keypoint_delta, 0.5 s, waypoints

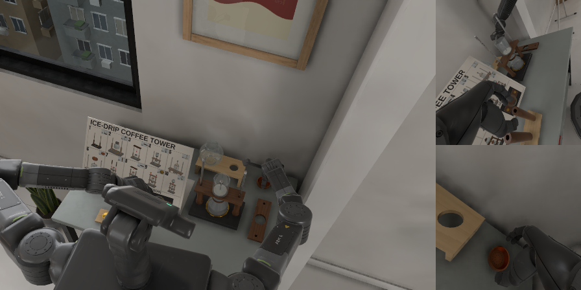R 310 1246 885, 0 100 0, 30 0 95, 73, tips 15 3 124, 24 90 125, 6 91 125, -10 41 66, -21 39 59. L -174 1125 662, 0 100 1, -84 0 -54, 36, tips 15 -21 124, 24 -72 125, 6 -72 125, -10 -40 66, -21 -39 60. Base. Camera 2037, 7 76 64, 100 -9 0

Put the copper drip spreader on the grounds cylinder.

R499515500502499505499500495t500503500i500498500m500498500r500500499l500500500 L500500500496500498504500503t500500500i500500500m500501500r500500500l500499500 B500500500
